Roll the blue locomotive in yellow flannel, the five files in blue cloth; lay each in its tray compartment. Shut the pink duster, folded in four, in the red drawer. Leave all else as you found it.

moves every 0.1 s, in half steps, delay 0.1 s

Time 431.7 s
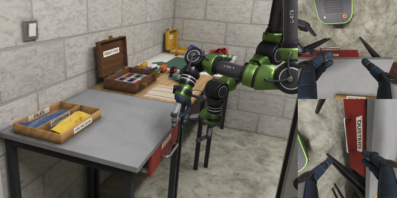C519 R558649572442578523428437529069t500456646i512542647m488543647e644561606 L537618530494599511451507413069t500544645i512458647m488458647e619559489

R530474500498500496500
R528476502500500496500
R526478502498500496500
R524482502498500496500
R522484502498500496500
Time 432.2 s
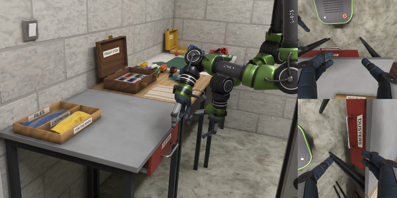C519 R565644572444580522426440530069t500456646i512542647m488543647e650561610 L537618530494599511451507413069t500544645i512458647m488458647e619559489

R516490502
hold
R504498500
hold
hold
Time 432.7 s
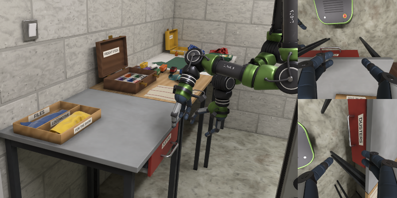C519 R567643572446581521425441530069t500456646i512542647m488543647e652560611 L537618530494599511451507413069t500544645i512458647m488458647e619559489

hold
hold
hold
hold
hold
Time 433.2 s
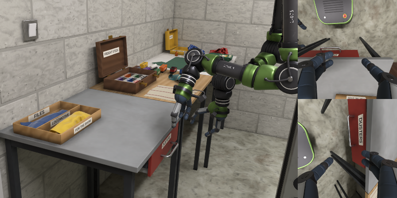C519 R567643572446581522425441530069t500456646i512542647m488543647e652560611 L537618530494599511451507413069t500544645i512458647m488458647e619559489

done
